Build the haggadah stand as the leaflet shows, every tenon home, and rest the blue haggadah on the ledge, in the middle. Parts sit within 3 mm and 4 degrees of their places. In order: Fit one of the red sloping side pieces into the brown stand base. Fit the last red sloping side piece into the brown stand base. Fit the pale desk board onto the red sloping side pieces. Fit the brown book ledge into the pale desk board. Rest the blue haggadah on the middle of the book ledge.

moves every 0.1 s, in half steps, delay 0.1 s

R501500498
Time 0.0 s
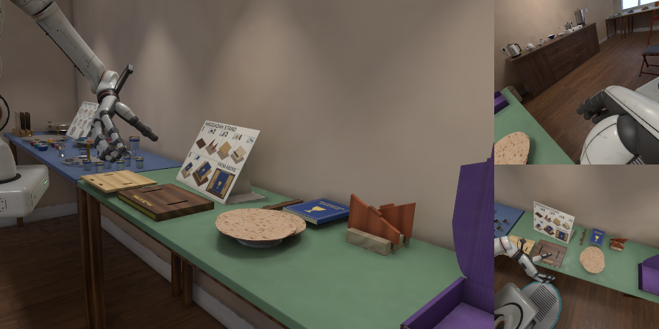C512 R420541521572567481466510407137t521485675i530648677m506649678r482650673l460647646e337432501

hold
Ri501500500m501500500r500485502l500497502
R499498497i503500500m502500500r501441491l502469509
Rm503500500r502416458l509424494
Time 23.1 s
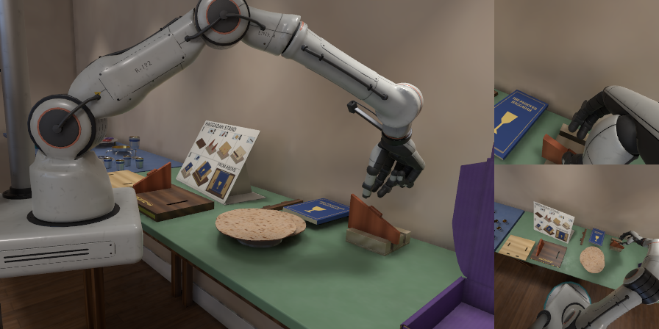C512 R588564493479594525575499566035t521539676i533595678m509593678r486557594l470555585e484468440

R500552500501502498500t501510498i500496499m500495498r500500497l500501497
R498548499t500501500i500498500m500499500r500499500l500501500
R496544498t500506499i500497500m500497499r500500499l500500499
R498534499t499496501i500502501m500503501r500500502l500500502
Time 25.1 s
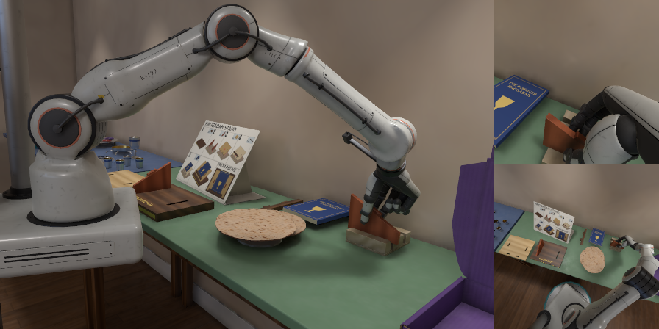C512 R588581493480595525576499565016t521548677i533584679m509585678r486557594l470556585e489474440

Rt500502499i500497499m500498499r499500500
Rt501507497i500495498m500496498r500500498l500500498
Rt501515496i499491498m499492497r500500496l500500496
Rt503526491i497487496m499487495
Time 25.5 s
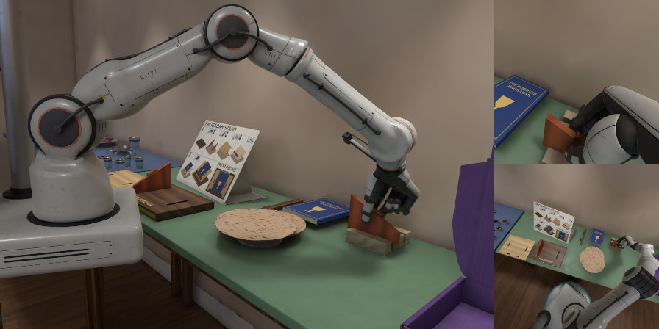C512 R588581493480595525576499565009t521551676i534580678m509581677r486557593l470556584e489474440

R498492499t503529489i497486495m499487494r500500496l501501496
R498482499t503525491m499488495r500500496l501501496
R498462499t503522492i498488495m499490495r500500496
R498440499t502519493i498490496m500491496r500501496l500501497
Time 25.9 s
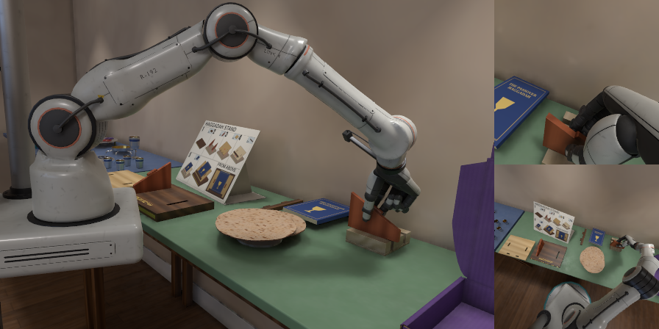C512 R588580493480595526576499565006t521552676i534579678m509580677r486557588l470557579e488473440

R493424497t502518495i498491497m500492497r500501496l500501497
R484420492t502516495r500501496l500501497
R466426488i498492497m499493497r499501496l500501497
R447438481t502514496
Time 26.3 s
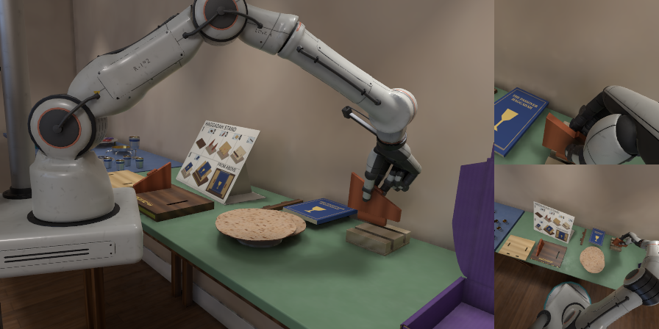C512 R586563492480595526576498565007t521552676i534580678m509581678r486558582l470558574e483466440

R442456478t502512496i499493497m500494497r499502498l500501498
R451474481t502511497i499494498
R466488488t501510497m500495498r500502499
R485494495r500502499
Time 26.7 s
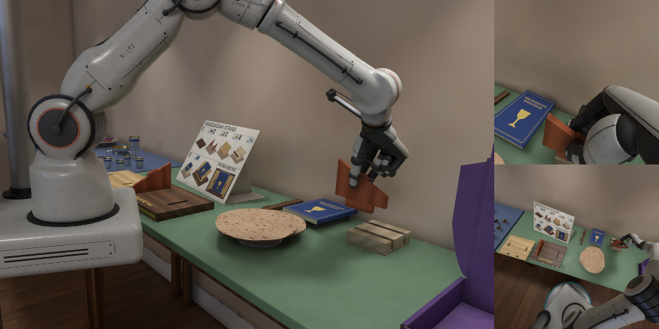C512 R575555488481595526576498565008t521552676i534580678m509581678r486560580l469559572e472454437

hold
hold
hold
Rt501510497
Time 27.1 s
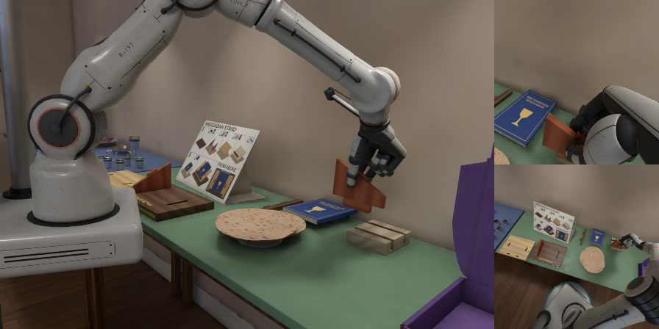C512 R574555488480595525576499565008t521552676i534580678m509581678r486561579l469559572e471453437

B499502500
Rt501509497 B497506500
B493511500
B489518500
Rt501511497 B486524500
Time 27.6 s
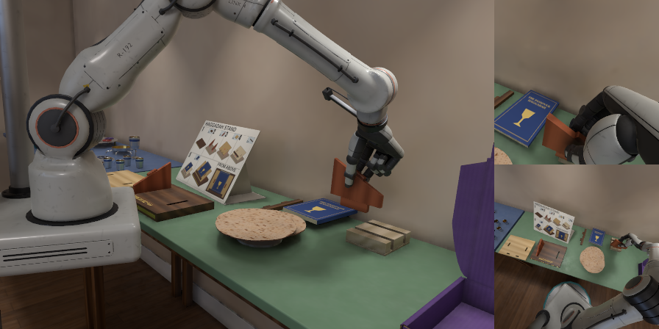C512 R572555490480595526576499565008t521551676i533580678m509581678r486561579l469559572e469453439

Rt502513496m499494497 B483530499
R497498501498500499500i499493498 B480535499
B477540500
B474544500
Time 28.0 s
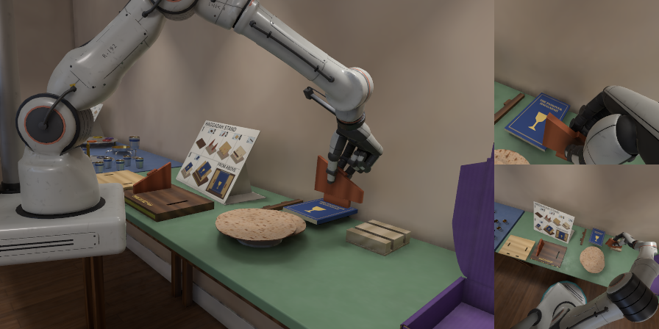C512 R561555499480595525576499565008t521552676i534580678m509580678r486561579l469559572e458453448

B472548499
B470552499
B468555500
B467558500
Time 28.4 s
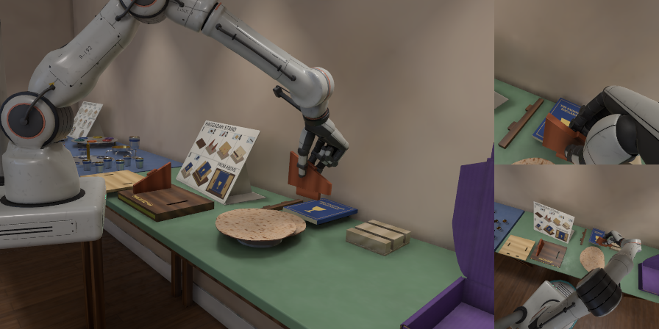C512 R543555515480595525576499565008t521551676i534580678m509580678r486561579l469559572e440453464

B466560499
B465561499
B464562500
Rt501512497 B464561500
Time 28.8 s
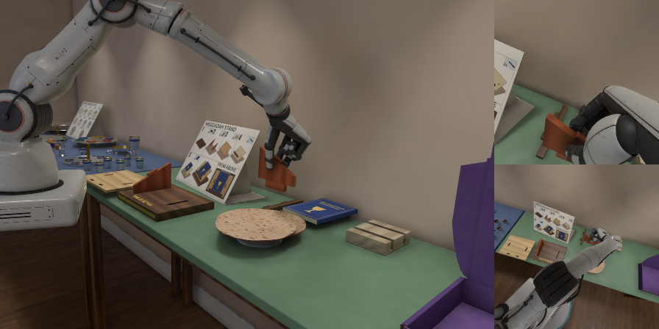C512 R521555535480595525576499565008t521551676i534580678m509580678r486561579l469559572e418453484

B464560499
B465559499
B466559499
Rt501510497i499495498m500496498 B468556500
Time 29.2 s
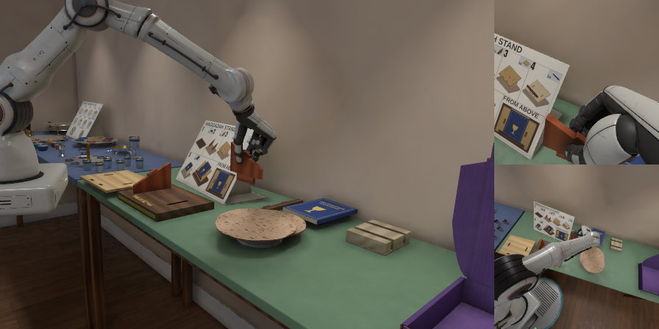C512 R497555555480595525576499565008t521551677i534579678m509580678r486561579l469559572e394453505

Rt501509497 B469554500
B472549499
B474545499
Rt501510497 B476541500
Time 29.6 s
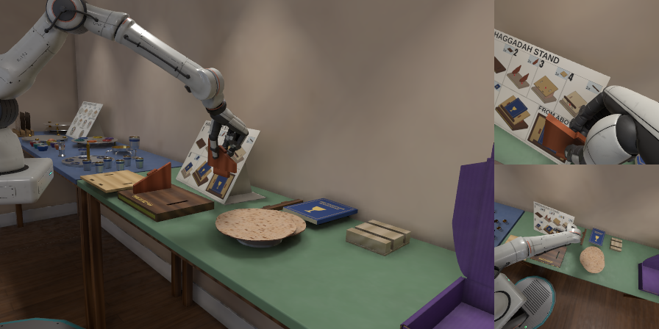C512 R479555571480595525576499565008t521551677i534580678m509581678r486561579l469559572e374453523

Rt502512497i499494498m500495498 B478537500
Rt502513496m500494497 B482532500
B485526500
B488520500
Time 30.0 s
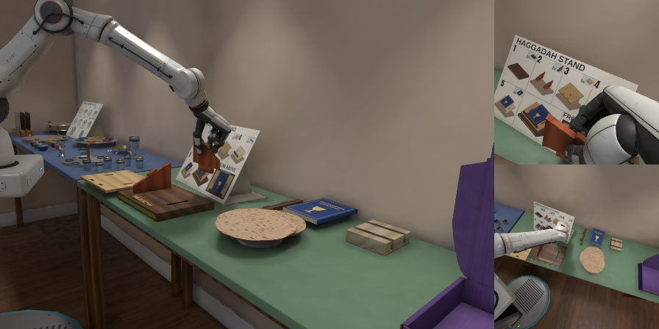C512 R463555586480595525576499564008t521551676i534579678m509581678r486561579l469559572e360453535

Rt501512497m499495498 B492514499
B496508499
R499498497502500501500
Rt502511497
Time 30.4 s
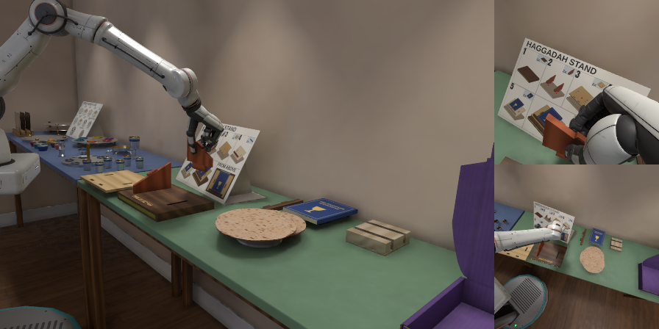C512 R457555590480595525577499564008t521552677i534580678m509581678r486561579l469559572e354453540

Rt502510497
Rt501509497i498495498m500496498
Rt501508497
hold
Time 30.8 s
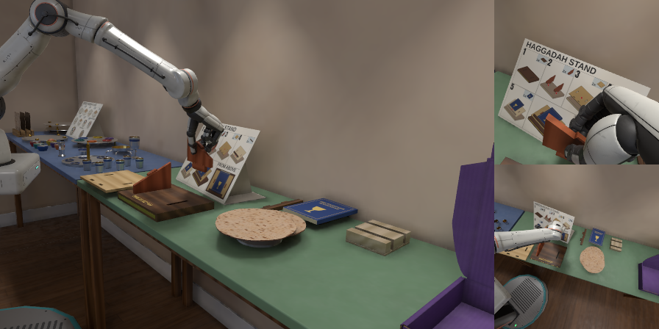C512 R457555590480595526577499564008t521551677i534580678m509581678r486561579l469559572e354453540

Rt502510497
Rt502514496i499493498m500494498
Rt502516495i499492497m500493497
Rt502516495i499491497
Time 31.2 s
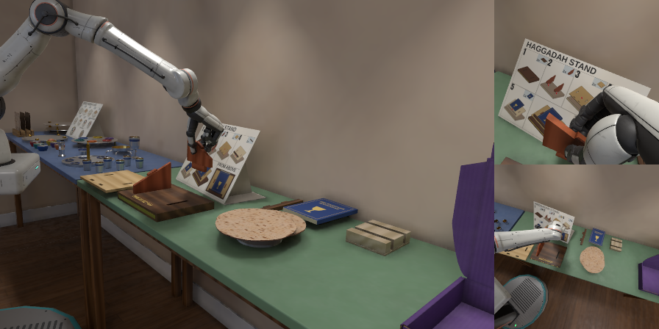C512 R457555590480595526577499564008t521551676i533580678m509581678r486561579l469559572e354453540

R497498496500502500500t502515496
R495500491503510499500t502514496i498492498m499493497
R493504481504522500500
R489510468506538501500t502512496i498493497m499494497
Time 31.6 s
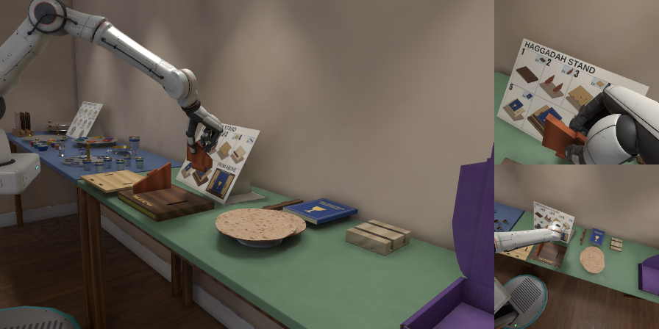C512 R457555590481594527579498562007t521552676i534579678m509581678r486561579l469559572e353452540

R487512458507550499500t502510497i499494498m499495498
R483514452507560499500t502509497i499495498
R480518449504564500500
R479520446500566500500i499494498
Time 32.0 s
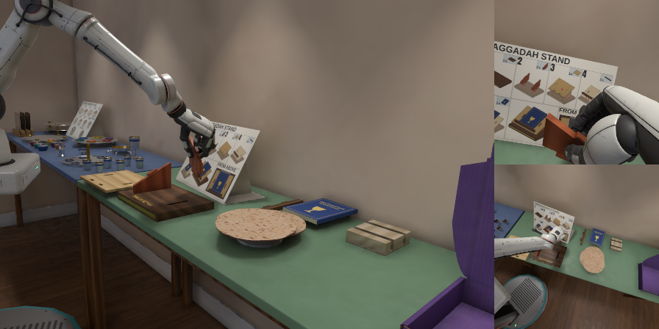C512 R455558582492592538595496530008t521551676i534580678m509580678r486561579l469559572e344445538

R480520449495564502500t501511497
R481518451494560504500t501512497i499493498
R484516455493554501500
R485518457492552503500
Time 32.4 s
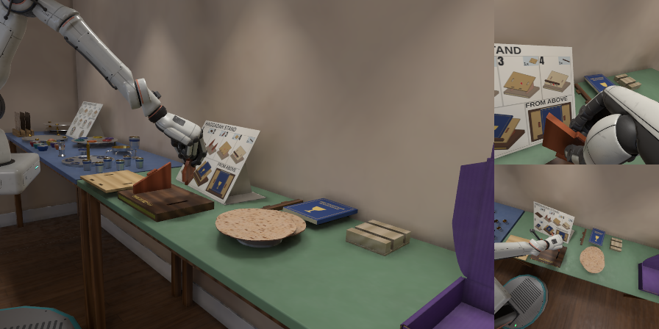C512 R453562572508592538599497488008t521551676i534580678m508580678r486561579l469559572e334440539

R486518460491550505500t502511497i499494498
R484520459490548506500t502509498i499495498m500496498
R485518457489552508500t501508498
R487514461489550508500t501507498i499496498m500497498
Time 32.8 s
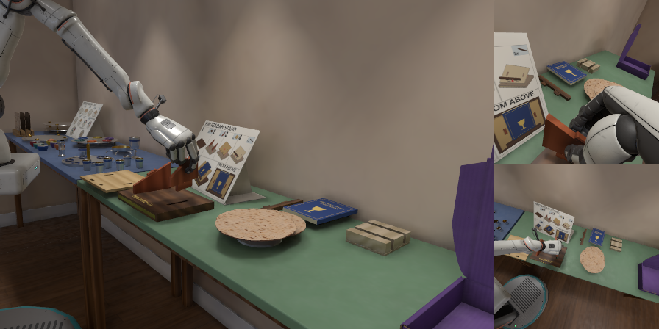C512 R450566561519594528584499446008t521551677i534579678m508580678r486561579l469559572e332439542

R490510473490536506500t501507498
R494506484493522506500m500497499
R499502493496510503500t501509498
Rt502511497i499495498m500495498
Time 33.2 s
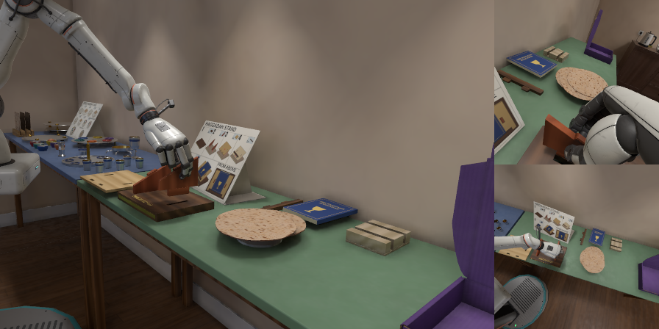C512 R448569554521596518566499425008t521551677i534579678m509581678r486561579l469559572e334440545

hold
Rt501509497
R498498499499500502500m500496498
R499506502498502504500
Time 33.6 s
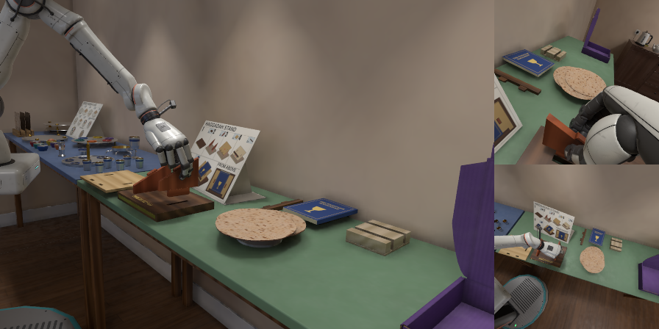C512 R448569554521596517565499424008t521551677i534580678m509581678r486561579l469559572e335441545

R500514504500502504500t501510497m499495498
R498516504500502504500t502512496i499494498m499494497
R496512503498502504500i499493498
R497506501t502513496
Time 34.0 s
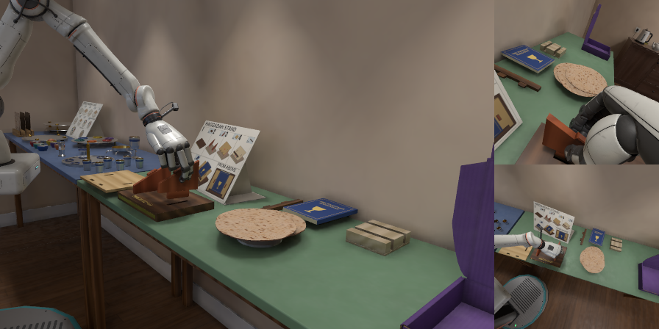C512 R448572554518597516564501423008t521551676i534580678m509581678r486561579l469559572e337442546

Rt502514496i498492498m500494497
hold
hold
Rt502513496i499493497
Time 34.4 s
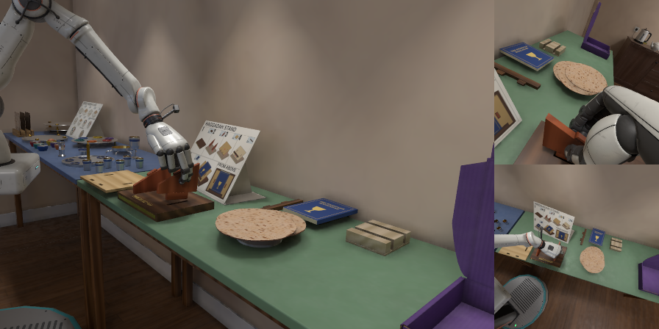C512 R448573555517597515563501423007t521551676i534579678m509580677r486561579l469559572e338442547

R498500499501500498500t502512497m499495498
Rt502511497i499494498
R498500499501500498500
R498504499m500495498
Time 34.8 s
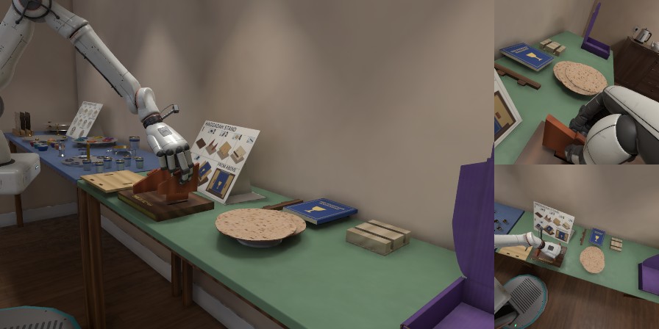C512 R448574555518597515563501423008t521551677i534579678m509580678r486561579l469559572e338443547

R498508499
R498510499t501510497i499494498m500496498
R498510499i499495498
R500506500t501509497
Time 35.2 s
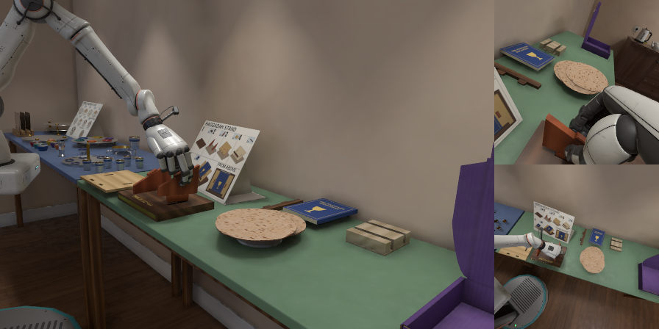C512 R448576555518597516563500423008t521551677i534579678m509581678r486561579l469559572e339443547

R501502503
R501498503501500498500
R500500500502500496500t502512497i498494498m500495498
R496506494505500494500t502514496i498493498
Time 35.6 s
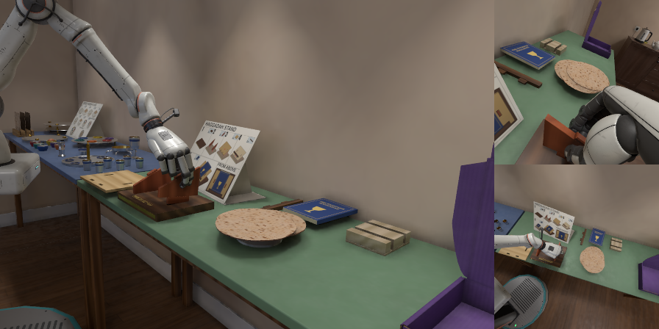C512 R449577555519597516563500423008t521551676i534579678m509580677r486561579l469559572e340444547

R491514491509500491500m500494498
R488522492509500491500i499492497
R490524493t502512496i499493497m499495498
R493516497t502511497
